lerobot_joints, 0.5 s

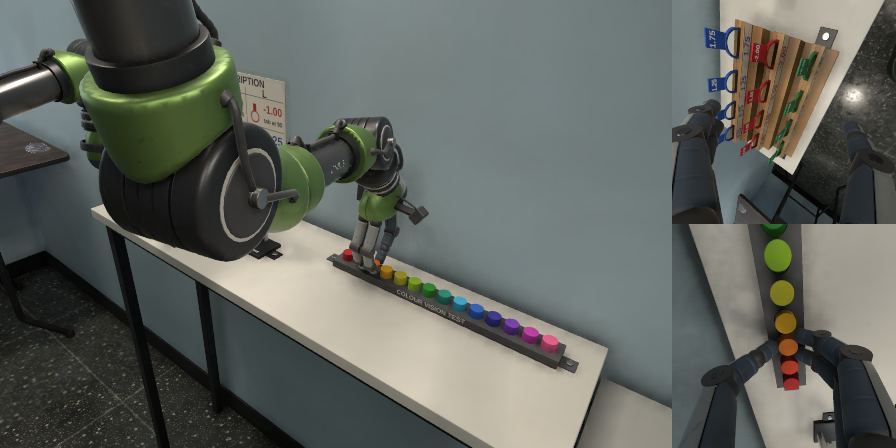R joints -1 7 78 -11 -48 -162, 562 -223 34, -3 1 -100, -98 21 3, 17, tips 0 -15 145, 12 19 147, -12 18 147. L joints 0 -4 102 0 -109 0, 482 221 99, 48 0 -88, -88 0 -48, 126, tips 0 75 145, 12 -74 147, -12 -74 147. Torso joints 805. Base. Camera -77 -451 472, 79 38 -48, 45 -89 3
{"right_j1.pos": -1.5, "right_j2.pos": 6.7, "right_j3.pos": 78.1, "right_j4.pos": -11.0, "right_j5.pos": -47.9, "right_j6.pos": -162.0, "right_grip.pos": 13, "right_thumb_x.pos": 0.0, "right_thumb_y.pos": -14.9, "right_thumb_z.pos": 145.4, "right_index_x.pos": 11.5, "right_index_y.pos": 19.3, "right_index_z.pos": 146.5, "right_middle_x.pos": -11.5, "right_middle_y.pos": 18.3, "right_middle_z.pos": 147.0, "left_j1.pos": 0.0, "left_j2.pos": -4.1, "left_j3.pos": 102.0, "left_j4.pos": 0.0, "left_j5.pos": -109.3, "left_j6.pos": 0.0, "left_grip.pos": 100, "left_thumb_x.pos": 0.0, "left_thumb_y.pos": 75.2, "left_thumb_z.pos": 145.4, "left_index_x.pos": 11.5, "left_index_y.pos": -74.1, "left_index_z.pos": 146.5, "left_middle_x.pos": -11.5, "left_middle_y.pos": -74.1, "left_middle_z.pos": 146.5, "t1.pos": 804.6, "forward.pos": 0.0, "left.pos": 0.0, "turn_left.pos": 0.0}

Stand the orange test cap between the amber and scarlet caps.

{"right_j1.pos": -1.3, "right_j2.pos": -4.3, "right_j3.pos": 105.0, "right_j4.pos": -9.5, "right_j5.pos": -59.5, "right_j6.pos": -164.1, "right_grip.pos": 40, "right_thumb_x.pos": 0.0, "right_thumb_y.pos": -34.2, "right_thumb_z.pos": 145.5, "right_index_x.pos": 11.5, "right_index_y.pos": 33.1, "right_index_z.pos": 146.7, "right_middle_x.pos": -11.5, "right_middle_y.pos": 33.3, "right_middle_z.pos": 147.0, "left_j1.pos": 0.0, "left_j2.pos": -4.2, "left_j3.pos": 102.1, "left_j4.pos": 0.0, "left_j5.pos": -109.3, "left_j6.pos": 0.0, "left_grip.pos": 100, "left_thumb_x.pos": 0.0, "left_thumb_y.pos": 75.2, "left_thumb_z.pos": 145.4, "left_index_x.pos": 11.5, "left_index_y.pos": -74.1, "left_index_z.pos": 146.5, "left_middle_x.pos": -11.5, "left_middle_y.pos": -74.1, "left_middle_z.pos": 146.5, "t1.pos": 804.6, "forward.pos": -0.1, "left.pos": 0.1, "turn_left.pos": 0.0}
